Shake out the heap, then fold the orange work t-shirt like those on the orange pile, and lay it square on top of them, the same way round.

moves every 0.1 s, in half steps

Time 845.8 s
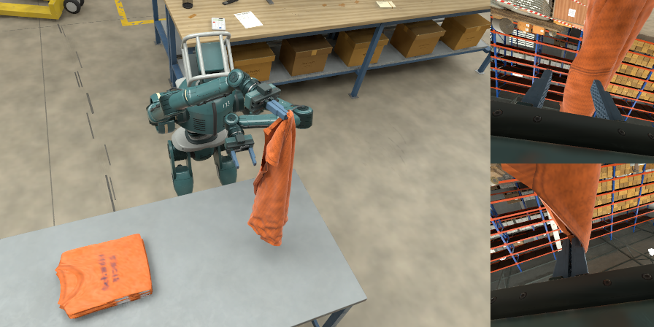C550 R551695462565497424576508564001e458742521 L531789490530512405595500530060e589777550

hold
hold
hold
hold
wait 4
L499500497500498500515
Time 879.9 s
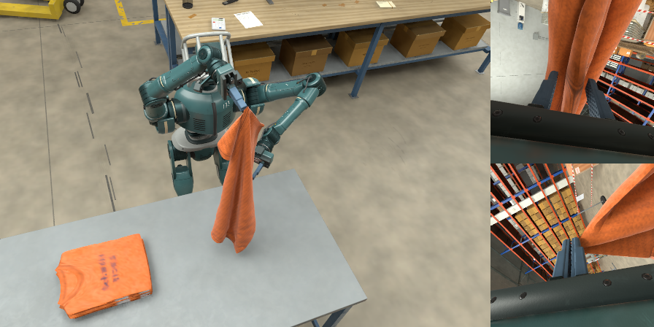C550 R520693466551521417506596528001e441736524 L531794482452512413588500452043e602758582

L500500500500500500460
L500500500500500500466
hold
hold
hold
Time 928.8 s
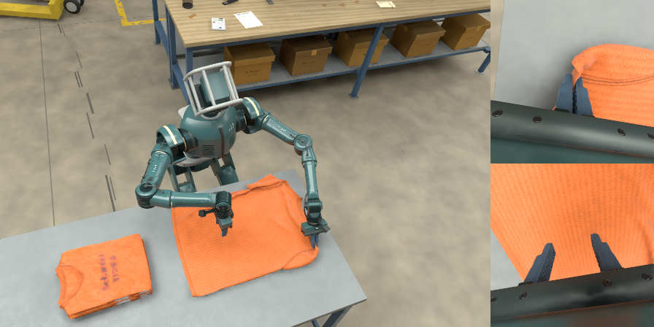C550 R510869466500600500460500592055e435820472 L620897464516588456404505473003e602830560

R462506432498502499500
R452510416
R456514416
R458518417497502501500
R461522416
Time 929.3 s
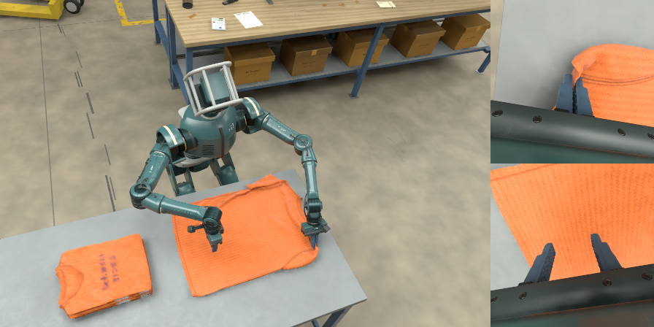C550 R501871448501600500461500592055e429823472 L620897464516588456404505473003e602830560

R465526416496502498500
R470528416
R472532415496502500500
R477536415
R480544417497502501500
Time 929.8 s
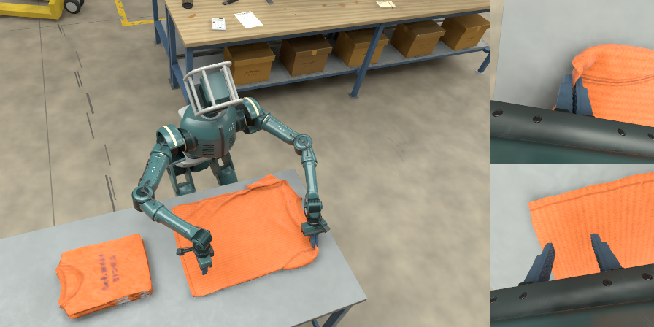C550 R491879424501600498463503593055e432827472 L620897464517588456404505473003e602830560

R485550421496502498500 L500500500
R489556426496502498500
R495556433496502498500
R500538460
R501514485
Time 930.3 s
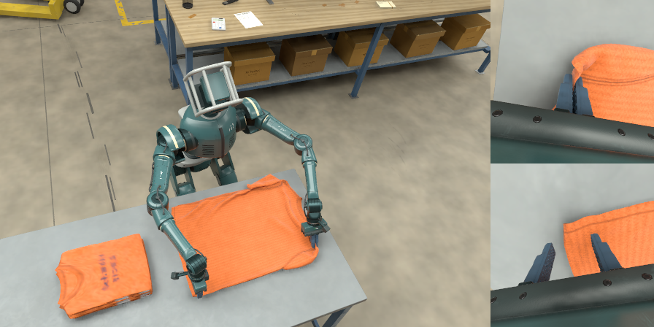C550 R489892407502600496465504593055e444833470 L620897463517588456404505473003e602830560

hold
R503500499
hold
hold
R502522501
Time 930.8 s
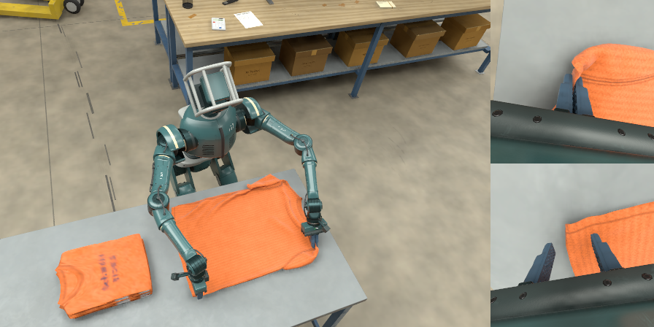C550 R489892406502600496464505593055e445833470 L620897464516588456404504473003e602830560

R502540501
R502534501
hold
R500500500
hold
hold
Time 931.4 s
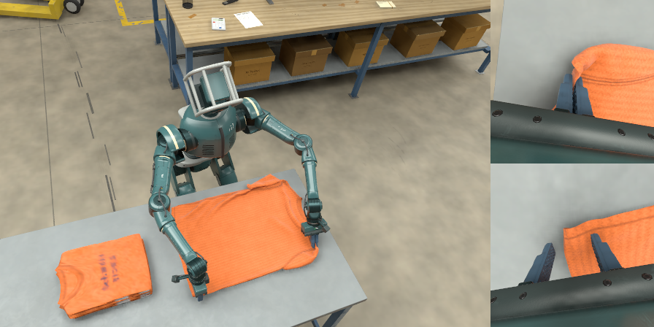C550 R489898406502600496464505593055e446836471 L620897464516588456404504473003e602830560

hold
R500502500
R500508500
R500512500
R500512500
R500512500
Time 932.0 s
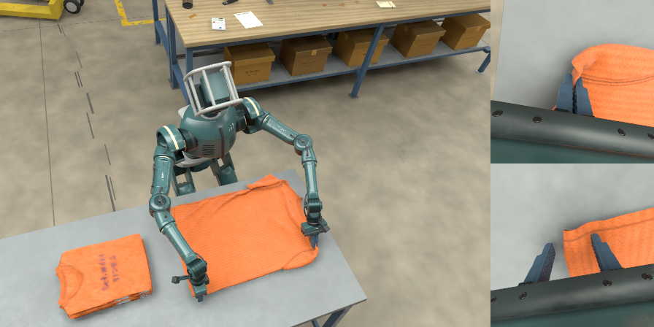C550 R489900406502600496464505593055e446837471 L620897464516588456404505473003e602830560

R500512500
R500514500
R500516500
R500500500
hold
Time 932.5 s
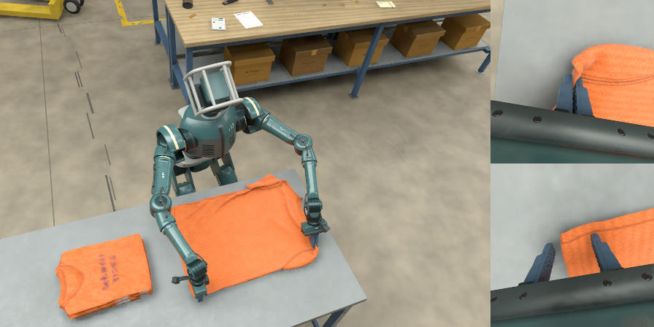C550 R489901406502600496464504593055e447837471 L620897464516588456404504473003e602830560

hold
hold
hold
hold
R500502500500500500492
hold
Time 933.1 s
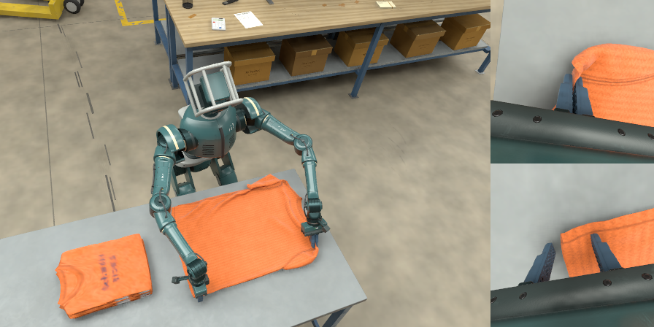C550 R489901406502600496464505593051e446837471 L620897464516588456404504473003e602830560

hold
hold
R501504498500500500492
hold
R500504500498500499497
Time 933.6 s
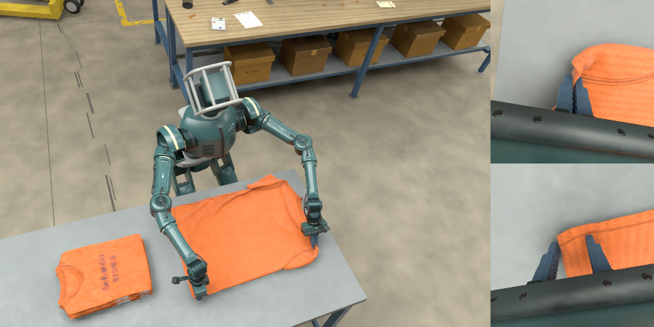C550 R489901406502600496465504593040e447837471 L620897464516588456404505473003e602830560

R500504500498500499490
R500506500
hold
R501506498499500502490
R501506498500500500490
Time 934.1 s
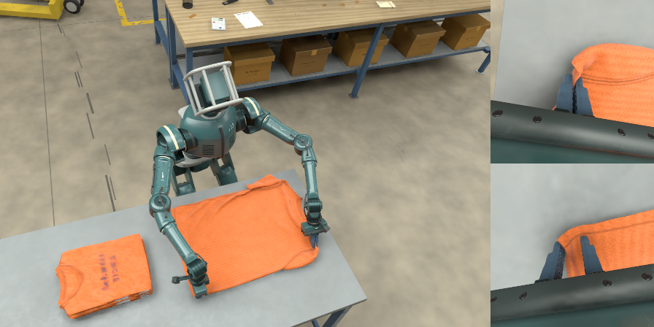C550 R489901406502600496465505593026e446837471 L620897464516588456404505473003e602830560

hold
R499506497500500500503
R499506497500500500493
hold
hold
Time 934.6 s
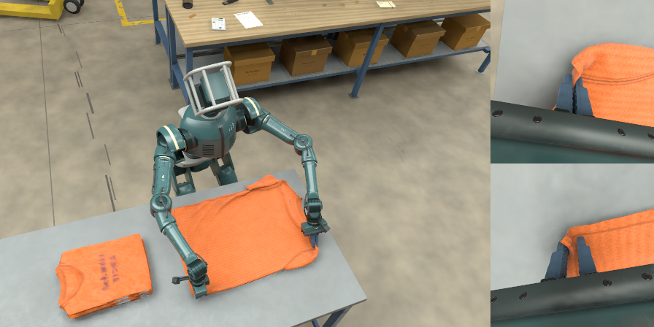C550 R489901406502600496465504593015e447837471 L620897464516588456404504473003e602830560

hold
R500506500497500501494
hold
hold
R499508497500500500503
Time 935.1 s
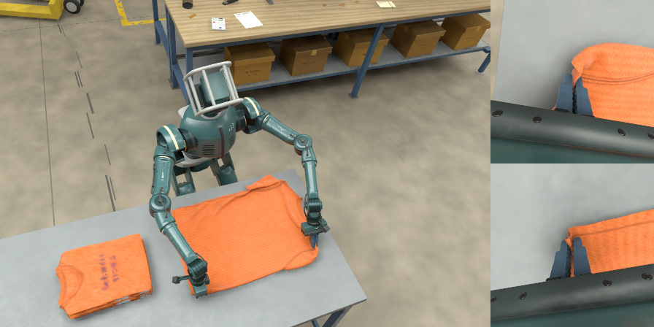C550 R489901406502600495465505593006e446837471 L620897464516588456404505473003e602830560

R498506499500500500495
hold
hold
hold
R499508497
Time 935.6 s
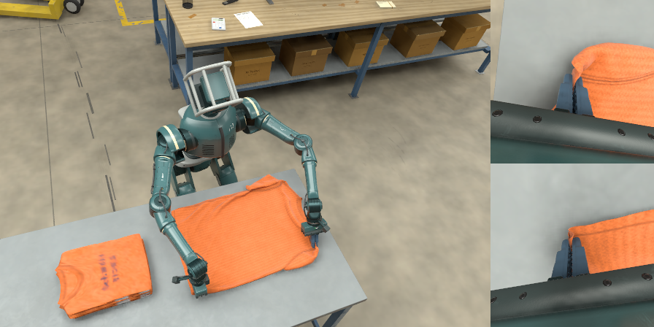C550 R489901406502600495464505593003e446837471 L620897464516588456404505473003e602830560

hold
R499506497
hold
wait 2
R499494502496500498500 L498486504502498501500
R498480504495500497500 L499470506
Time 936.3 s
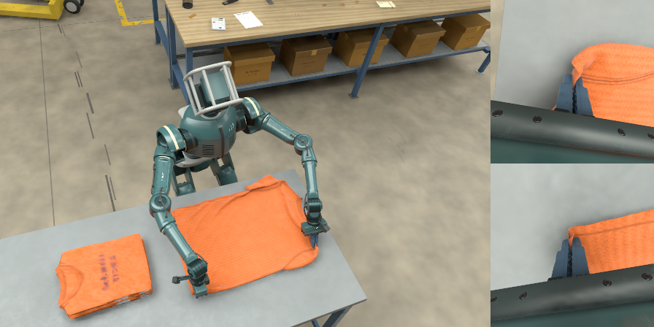C550 R489901406502600495465506593003e445837471 L620896464516588456404504473003e602829560

R495470506493500496500 L499460511504496502500
R496468509493500496500 L500462513503496504500
R496470509493500496500 L497464514503496504500
R495470511492500498500 L497464516503496504500
R496470513490500497500 L494466517504496502500
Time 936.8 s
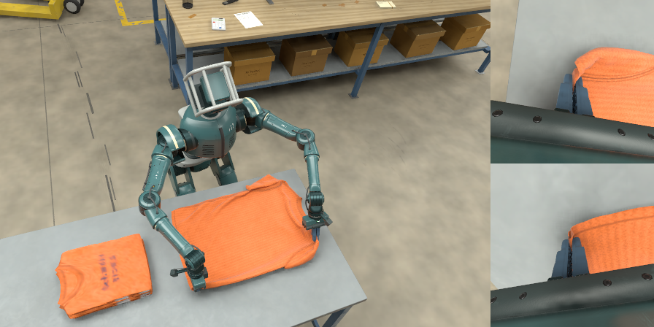C550 R488893409505599487465513593003e435833471 L620886467515590459405502470003e605823563

R495472515489500495500 L494466517504496502500
R494474517489500495500 L492468521504496502500
R493474519489500495500 L493468523503496504500
R492474521488500497500 L492470525503496504500
R492478521488500497500 L492472525
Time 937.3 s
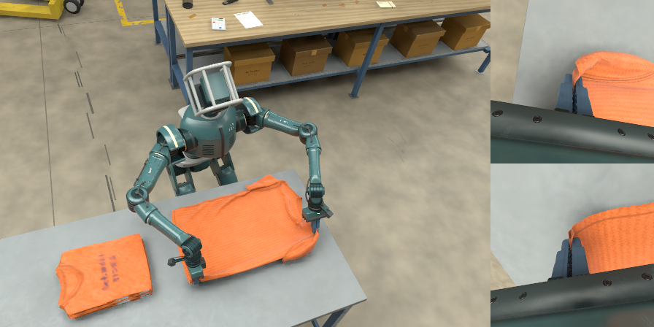C550 R486886413509597477466524591003e423830473 L618878473515591461406501466003e607818568

R491480522487500496500 L490472524504498502500
R490480524487500494500 L491474527505496503500
R489482528487500494500 L488476530
R489484528487500494500 L487478531504498502500
R490486529487500496500 L489480532504500502500
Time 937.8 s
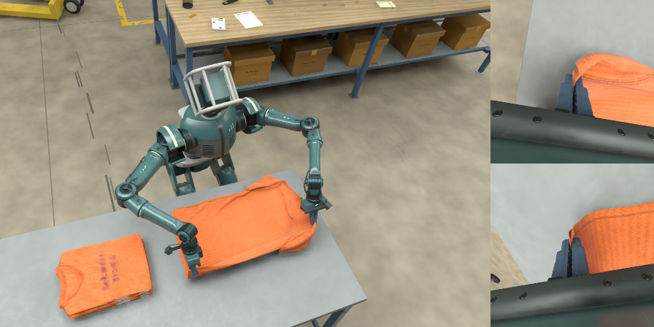C550 R484881419513593467467536587003e412829478 L615872479514592464406500465003e609813574

R490488529487500496500 L489482532504500502500
R490490531487500496500 L487484531504500502500
R487490531487500494500 L486484533504500502500e505480522
R486492533487500494500 L485486535504500502500
R487496531487500496500 L486488533504500502500
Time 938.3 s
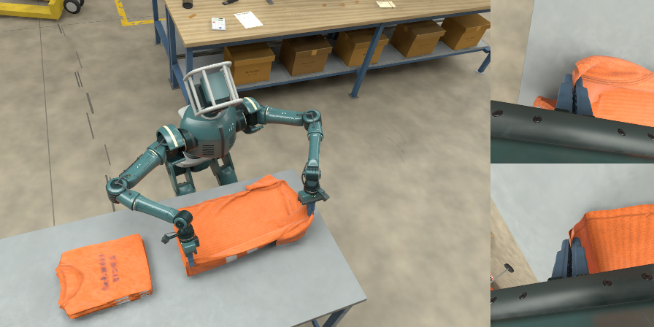C550 R481878428517587454469549582003e402829483 L611867489513593467406500465003e611809581

R495498520 L492494521
R499500506498500499500
L500500500
hold
hold
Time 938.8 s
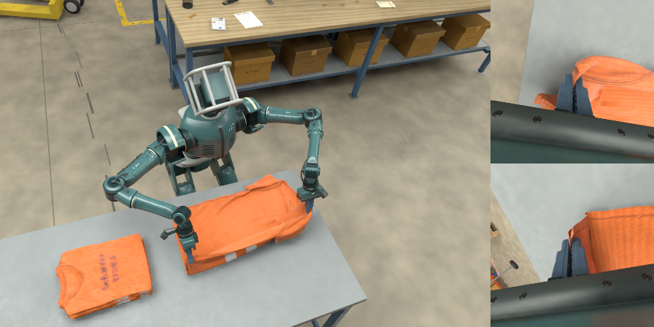C550 R480878431519585451470552580003e400830485 L610866491512594468406500465003e612808583

hold
hold
hold
hold
hold
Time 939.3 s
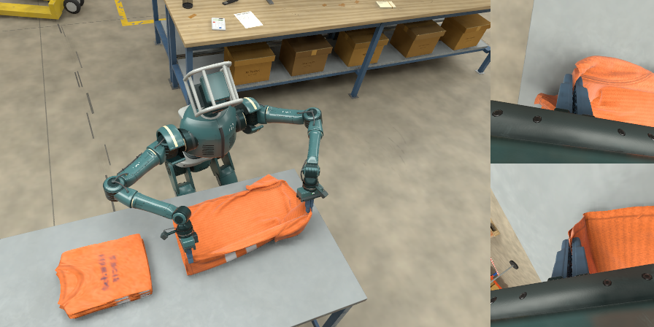C550 R480878431518585451470552580003e400830485 L610866491512594468406500465003e612808583

hold
hold
hold
hold
hold
